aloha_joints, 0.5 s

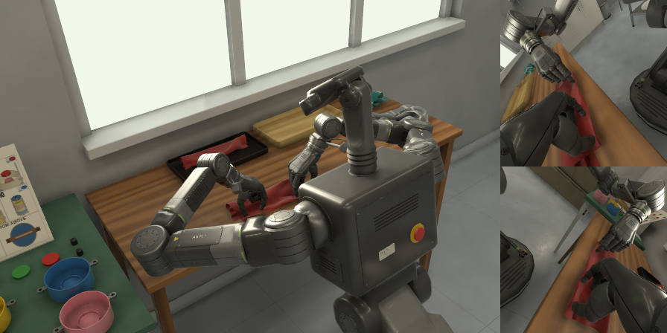R joints 77 50 -61 123 93 -71 -21, 400 -93 24, 0 0 -100, 4 100 0, 25, tips 15 19 125, 15 74 126, 6 44 75, -10 40 66, -21 39 59. L joints 82 47 -67 115 100 -71 -33, 421 90 24, 0 0 -100, 10 99 0, 25, tips 15 -19 124, 15 -75 126, 6 -44 74, -10 -40 66, -22 -39 60. Torso joints 146. Base. Camera -550 696 937, 71 -44 -55, -56 -82 -6
[1.436, 0.822, -1.167, 2.008, 1.748, -1.237, -0.576, 0.26, 0.015, -0.019, 0.124, 0.015, -0.075, 0.126, 0.006, -0.044, 0.074, -0.010, -0.040, 0.066, -0.022, -0.039, 0.060, 1.342, 0.867, -1.072, 2.141, 1.627, -1.233, -0.364, 0.26, 0.015, 0.019, 0.125, 0.015, 0.074, 0.126, 0.006, 0.044, 0.075, -0.010, 0.040, 0.066, -0.021, 0.039, 0.059, 0.146, 0.000, 0.000, 0.000]

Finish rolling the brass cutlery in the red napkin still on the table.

[1.429, 0.822, -1.170, 2.007, 1.740, -1.231, -0.580, 0.26, 0.015, -0.019, 0.124, 0.015, -0.074, 0.126, 0.006, -0.044, 0.074, -0.010, -0.041, 0.066, -0.021, -0.039, 0.059, 1.335, 0.867, -1.076, 2.140, 1.619, -1.226, -0.369, 0.26, 0.015, 0.019, 0.125, 0.015, 0.074, 0.126, 0.006, 0.044, 0.074, -0.010, 0.040, 0.066, -0.021, 0.039, 0.059, 0.146, 0.000, 0.000, 0.000]
